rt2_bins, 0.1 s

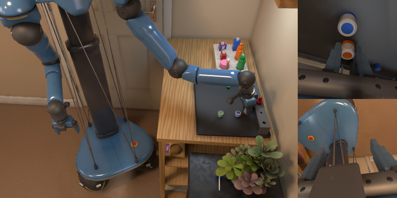R 148 -225 727, -14 2 -99, -35 -94 3, 94. L 518 636 851, 7 25 -97, -97 26 0, 27. Base. Camera 1098 -107 1821, -65 25 -72, 40 91 -5

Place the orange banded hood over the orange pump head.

0 128 128 128 128 128 128 0 128 128 139 128 128 128 209 128 128 128
